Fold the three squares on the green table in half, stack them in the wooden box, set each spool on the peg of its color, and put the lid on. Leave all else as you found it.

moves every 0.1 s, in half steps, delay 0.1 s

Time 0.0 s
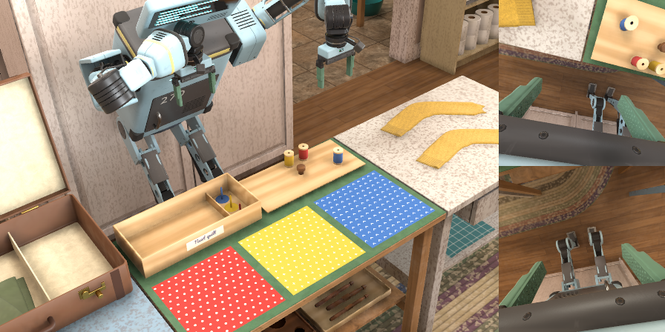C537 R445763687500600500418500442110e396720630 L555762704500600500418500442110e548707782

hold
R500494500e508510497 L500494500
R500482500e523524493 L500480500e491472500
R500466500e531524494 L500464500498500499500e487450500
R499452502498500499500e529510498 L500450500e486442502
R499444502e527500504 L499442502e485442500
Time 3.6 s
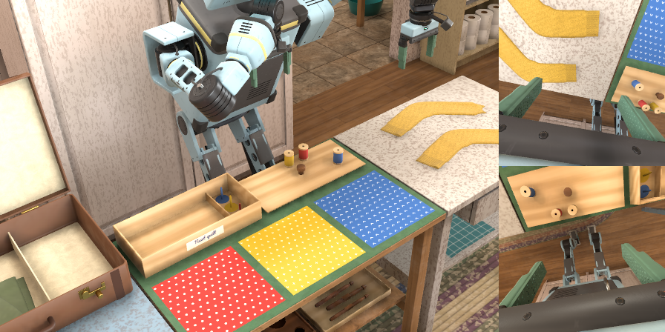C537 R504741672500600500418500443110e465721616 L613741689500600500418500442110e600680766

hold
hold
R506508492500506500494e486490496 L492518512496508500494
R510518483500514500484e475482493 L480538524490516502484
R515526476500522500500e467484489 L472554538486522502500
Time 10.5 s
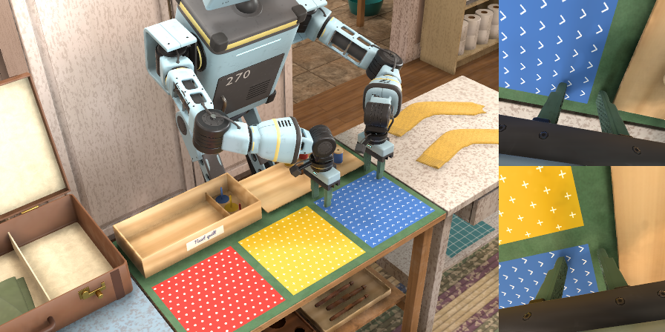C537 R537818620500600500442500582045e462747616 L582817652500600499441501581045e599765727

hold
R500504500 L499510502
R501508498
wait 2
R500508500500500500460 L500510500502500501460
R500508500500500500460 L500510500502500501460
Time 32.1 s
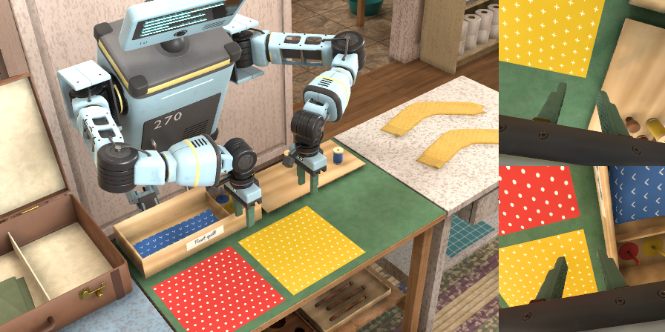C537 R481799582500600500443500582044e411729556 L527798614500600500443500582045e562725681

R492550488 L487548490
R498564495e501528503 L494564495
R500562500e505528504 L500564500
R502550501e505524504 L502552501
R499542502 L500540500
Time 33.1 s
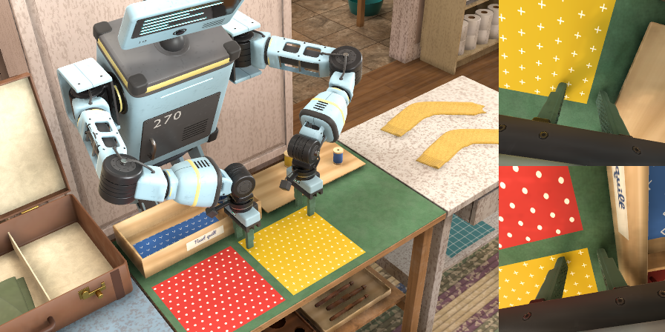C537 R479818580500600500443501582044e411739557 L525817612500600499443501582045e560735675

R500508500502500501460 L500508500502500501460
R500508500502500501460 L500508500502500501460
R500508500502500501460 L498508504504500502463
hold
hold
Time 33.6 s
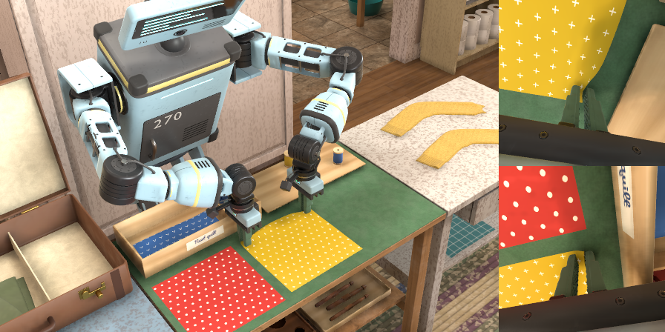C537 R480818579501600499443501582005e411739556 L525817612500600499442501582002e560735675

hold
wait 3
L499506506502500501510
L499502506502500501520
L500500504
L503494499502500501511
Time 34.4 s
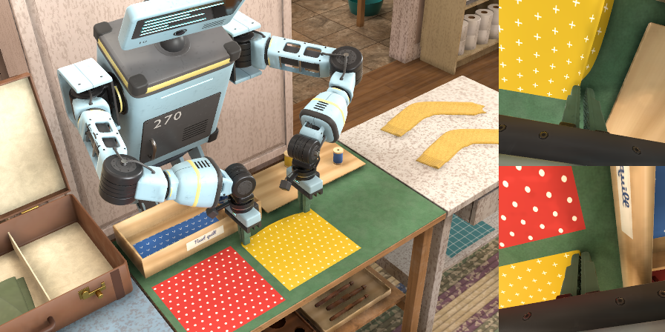C537 R480818580501600499443501582002e411739557 L524817613500600499443500582015e560735675

L503480495
L503464493500500500512
L506442492
L509426489500500500506e501458503
L508434488
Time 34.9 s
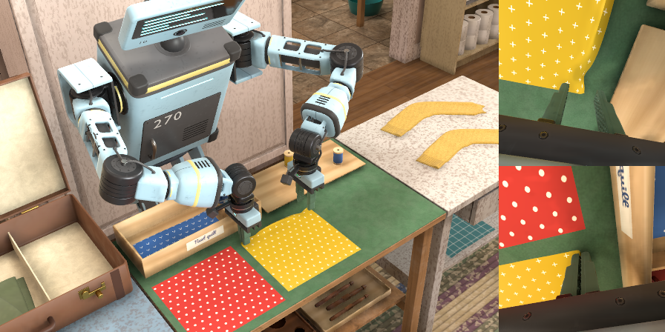C537 R480818580501600499443501582002e411739556 L525809611500600500443500582038e561731676

L504452491
L503476495
hold
hold
hold
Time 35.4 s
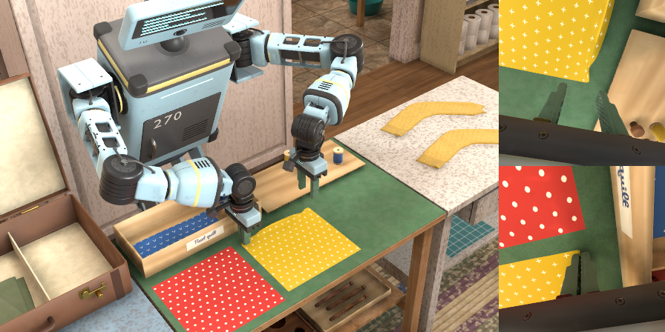C537 R480818580501600499443501582002e411739556 L527798609500600500443500582044e561725676

L499510502500492500500
L498524504500486500500
L497544505501482498500
L497560505501480498500
L498562504500488500500
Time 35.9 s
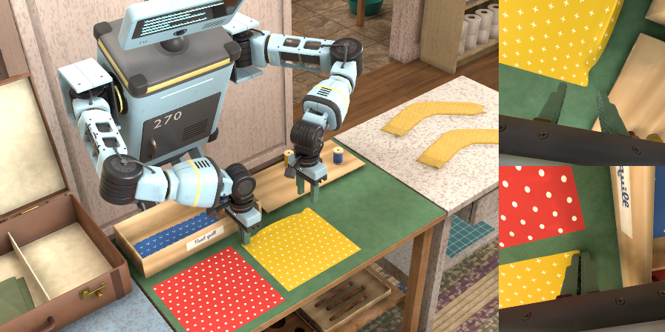C537 R480818580501600499443501582002e411739556 L526805610500600500434500575044e560728676

L499554502e498522495
L500544500e497516492
L500534500e498512495
L500520500e500506500
Le498504499
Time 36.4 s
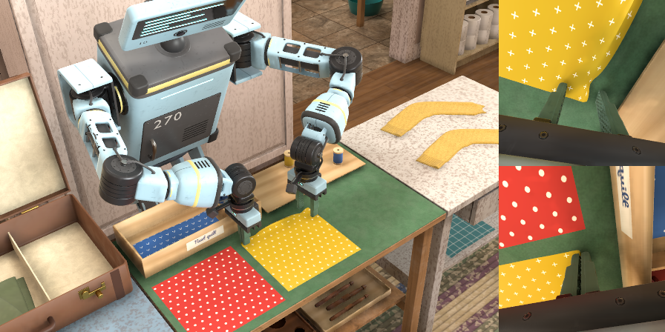C537 R480818580501600499443501582002e411739556 L526817611500600500431500573043e560734674

hold
R497508503
L500508500502500501460
L500508500502500501460
L499508502502500501460
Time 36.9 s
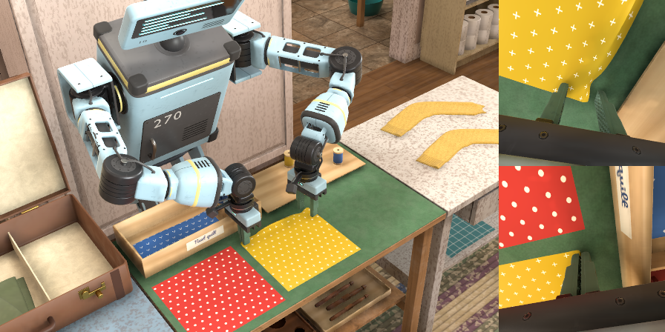C537 R480818580501600499443501582002e411739557 L526817610501600500431501573040e560734674

hold
hold
L498508504
hold
hold
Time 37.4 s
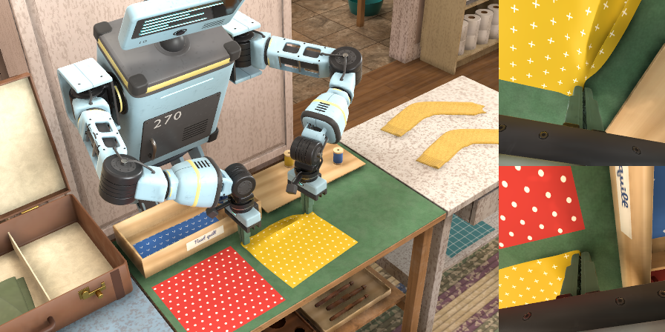C537 R480818580501600500443501582002e411739557 L526817610501600499431501573002e560734674

hold
R497486503 L498484504502502501500
R497458503 L498458504502504501500
R500424500502502501500 L498424499501506503500
R497406501 L498406499503506503500
R499398502501500503500 L498398499502506501500e502446510
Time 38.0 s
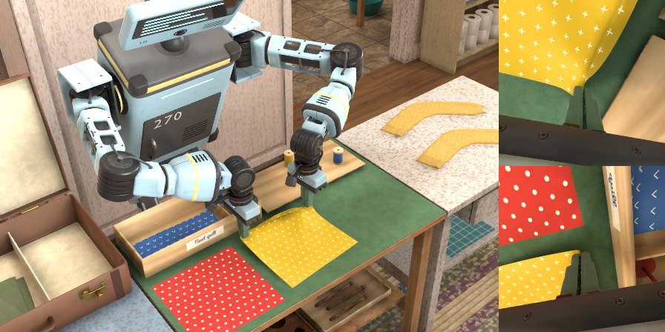C537 R480809580500600501444500583002e410734556 L526808611500600500433500574002e560730676

R500398500501500503500 L500398500502506501500e500446509
R500396500503502503500e497442503 L500396500504508502500e498450508
R500396500e496440505 L498396499504508502500e495452506
R500396500 L499396497502506501500e494454504
R499400502501500503500e498474504 L498398499502506501500e492456503
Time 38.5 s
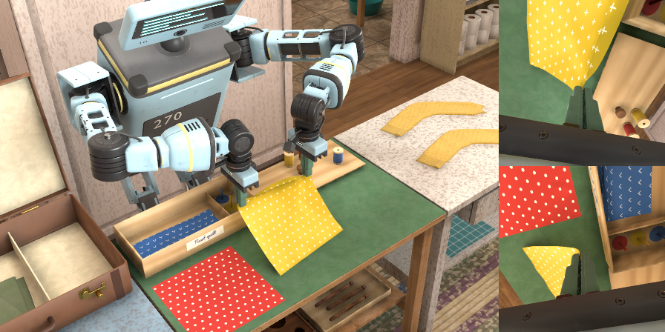C537 R480780580499600502445498583002e408719556 L526779610499600502438498579002e560716678

R500396500501502503500e499450511 L498396499501508503500e489452504
R498400499503502503500e500438515 L498398499503508503500e495476502
R490398498e492444514 L491400496504506502500e483456490
R477408494504500502500e481458507 L475410493504506502500
R448428483505500503500 L444432483504504502500
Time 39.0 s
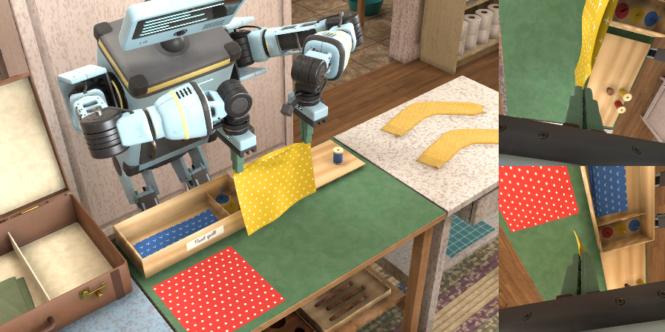C537 R479755580497600503445496584002e407705558 L526754610497600503443495582002e557705678

R422454473506500505500 L419464476505502503500
R408478466506498505500 L406488470507500503500
R403490467506498505500 L402500468506498505500
R400496468506498505500e407508486 L400508469506498505500e450488435
R401496466506498505500e404492498 L400508469505498504500e445486437
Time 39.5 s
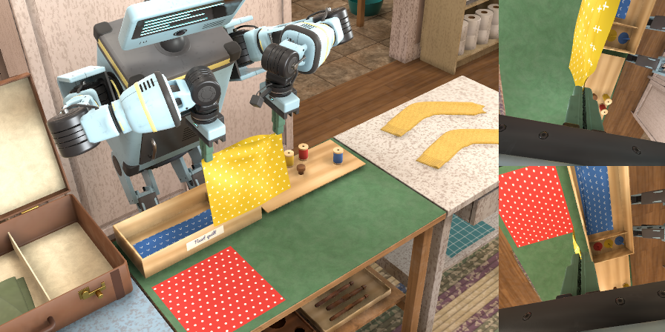C537 R458740573494599509445490583002e388703555 L504742604494599509445489583002e547698664

R402494468506498505500e406494503 L399506471505498504500e442492438
R402494468506498505500e410508505 L401506472505498504500e441500438
R403496467506500505500e414508511 L401506470505498504500e435500440
R408496466505500504500e417502517 L406506470505498504500e433500445
R422496473505498504500e433506516 L420506477505500504500e441502455
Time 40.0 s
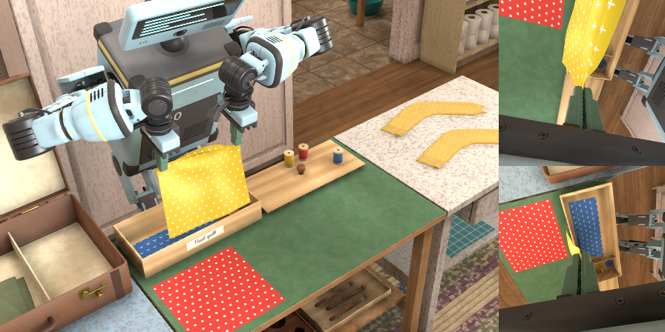C537 R432739565491598515444482581002e363703556 L476743596490598514444483581002e531696646

R442496482 L441504484503500503500
R471498491 L471502491
R493500497501500503500
hold
hold
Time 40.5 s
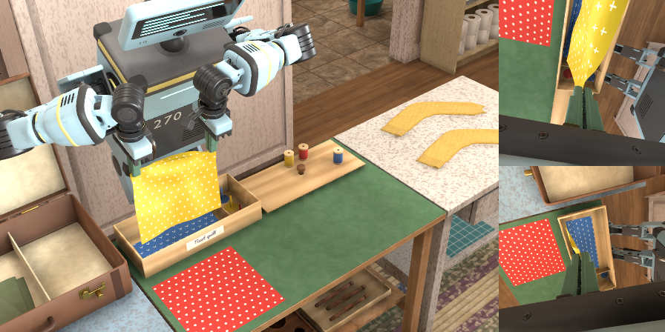C537 R418738560488598517444479580002e352705558 L463744592488598517444480580002e521696639

hold
hold
hold
hold
hold
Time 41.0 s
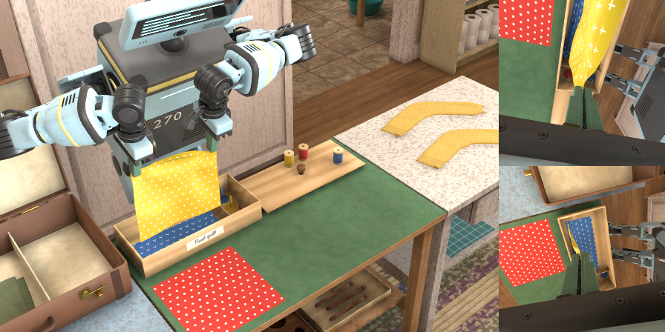C537 R419738560488598517444479580002e352705558 L463744592488598517444480580002e521696639

hold
hold
hold
hold
hold
hold
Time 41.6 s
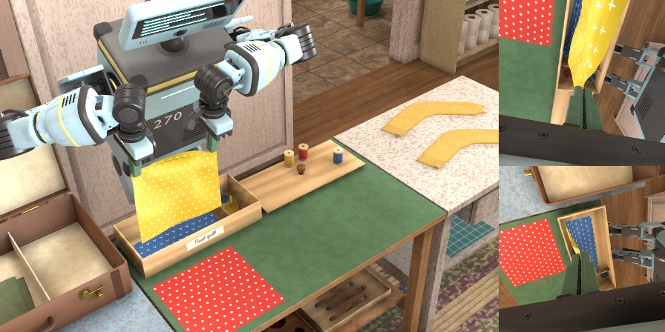C537 R419738560488598517444479580002e352705558 L463744592488598517444480580002e521696639

hold
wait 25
R500518504502500501500 L500518504504500502500
R498542510504500502500 L499542511505500503500
R498566514505500504500 L500566515506500505500
R497578521508500506500 L497578521508500506500e520538496
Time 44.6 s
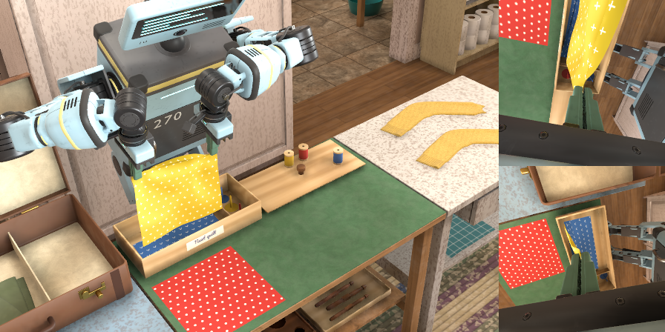C537 R418743561487597518444478580002e351707558 L463748593487597519444477580002e523699639

R489580528510500507500 L489580528510500507500
R480572535510500507500e485526500 L481572537510500507500
R472562542510500507500e479520503 L474562543510500507500
R469556548512500508500 L469558548512500508500
R468558545512500508500 L468558545512500508500
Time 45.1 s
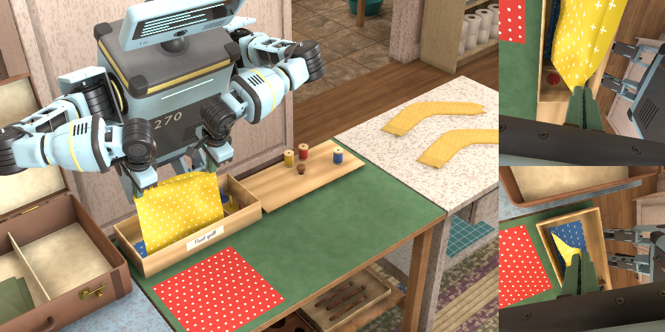C537 R414763570481595527446467577002e349715557 L459768602482595527446467578002e527710637

R470560541512500508500 L471560544512500508500
R474562538510500507500 L473562540509500509500e503538495
R474562537508500506500 L474562537507500508500
R480552530507500503500 L480554530506500505500
R484542521505500503500 L486542522505500503500
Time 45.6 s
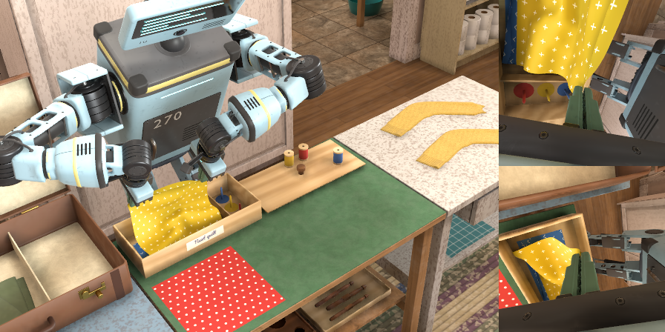C537 R407779581475590535448457574002e345722557 L451785613475590536449456574002e528721636

R491522511 L492520512
hold
L500500500
hold
hold
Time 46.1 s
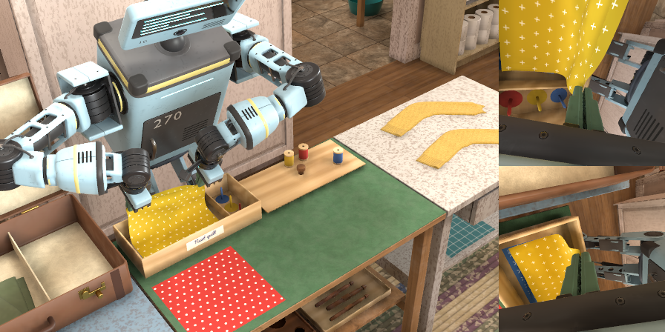C537 R404785584474589538449454573002e343725558 L449790616474589538449454573002e527725635

hold
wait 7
R508518484495500497500 L509506484495500497500
R517538468490502493500 L517514468488500492500
R524554458483502488500e503508497 L524526456483500488500
R527562451478500486500 L528536449480500486500
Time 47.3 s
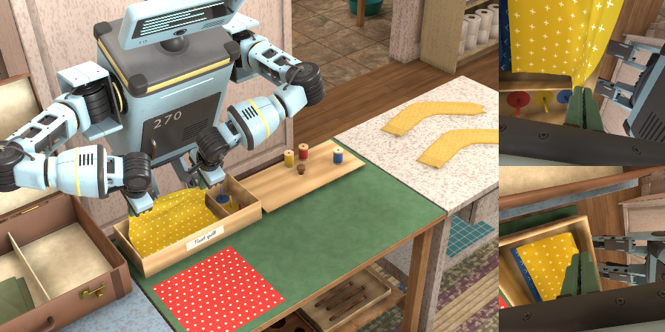C537 R406789581476591534448458575002e344726557 L451792613476591534448458575002e527724635

R530564450476500485500 L529546452478500486500e486496492
R529562456479500484500 L528554458478500486500e486496492
R525558465483500485500 L525554465480500486500
R518550475485500489500 L519550473485500489500
R512544483490500493500 L512544483490500493500
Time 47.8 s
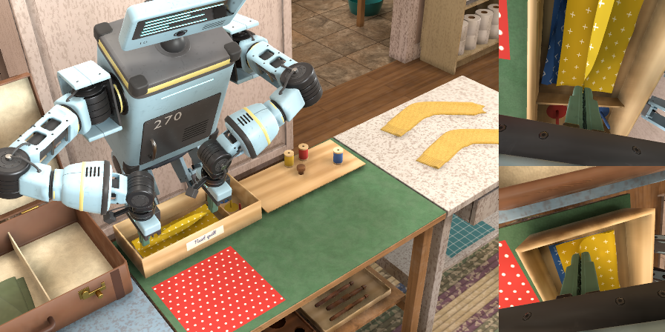C537 R413806569488598517444480581002e346731556 L458804601488598516444480580002e524724633

R507538490494500495511 L507538490493500497511
R504520495 L504520495
R501504498498500499500
hold
hold
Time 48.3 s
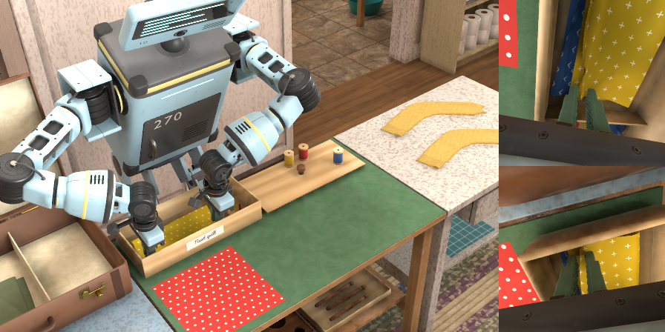C537 R415813567492599512444486581013e347734556 L460812598492599511443486581013e523727632

hold
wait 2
R503478499 L501478498499500497500
R503454497498500499500e495476502 L503454495
R503430493496500498500e489464504 L503430493496500498500
R507420485495500497512 L508420488496500498512
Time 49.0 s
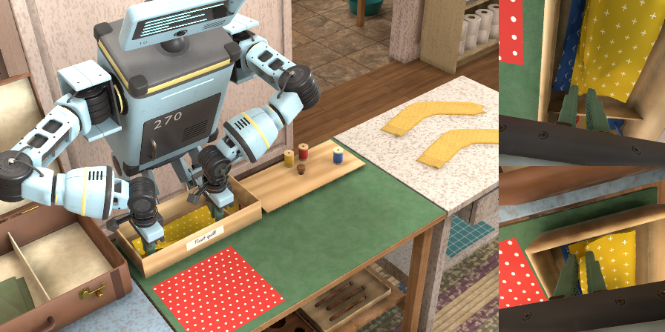C537 R416808566493599511444487581013e347731556 L460807597493599510443487581013e523724632

R514438460494500495500 L516438461494500495500e495464502
R523468431492500494517 L523468431492500494517e483478494
R527500413492500494500 L527498413492500494500e474502486
R528516410492498494506 L527516411492500494506
R521520426494498495500 L524520429492500494500
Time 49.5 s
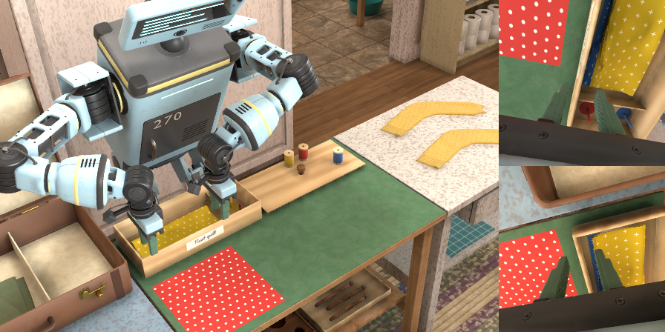C537 R420796553497600504443495582038e347726556 L465795584497600504443495582038e521717632

R515516448495500496500 L516516450494500495500
R508508473495500497500 L508508473
hold
R500500500
hold
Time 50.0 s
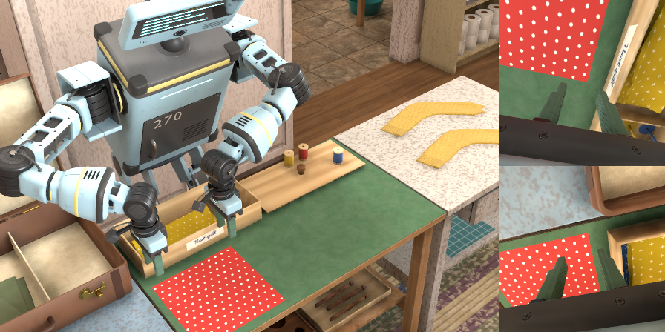C537 R423799540500600500442500582044e350728555 L469798573500600501443500582044e516722629

R500504500 L500504500
R501524503 L497524501
R500548504 L494548504500498500500
R498568504 L495568502e490534493
R501574503 L498574499e487536494
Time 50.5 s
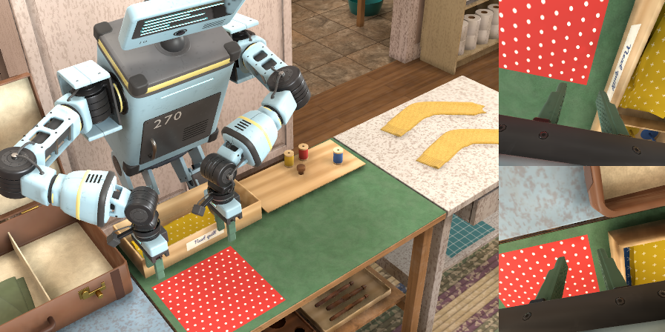C537 R423803541500600500443500582044e351730554 L468802573500600500443500582044e516725629

R502564501 L497564501
R500544500 L500544500
R499524502 L500524500
R500508500
hold
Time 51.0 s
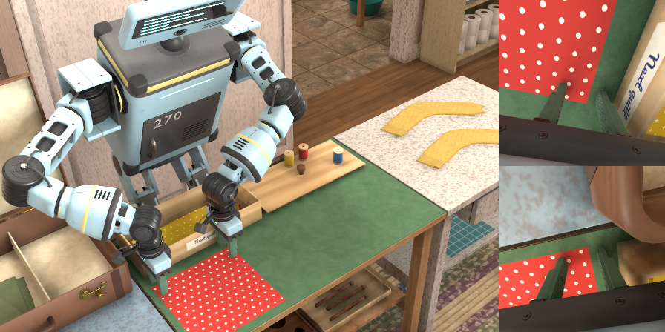C537 R423818541500600499442501582044e353735554 L468817573500600500442500581044e513732628

hold
L499506502502500501460
L499506502502500501460
L499506502502500501465
hold
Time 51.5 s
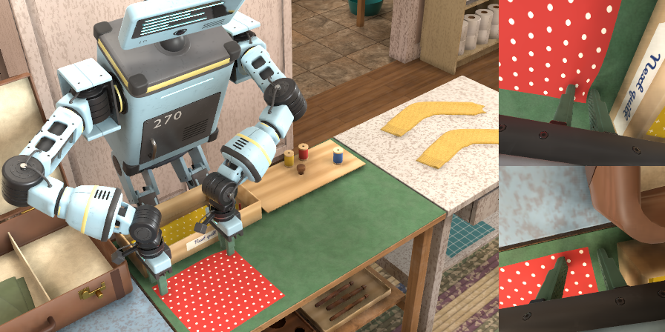C537 R423818541500600499443501582044e353735554 L468817573500600499441501581013e513732628

hold
hold
R500508500502500501460
R500508500502500501460
R499508502502500501460
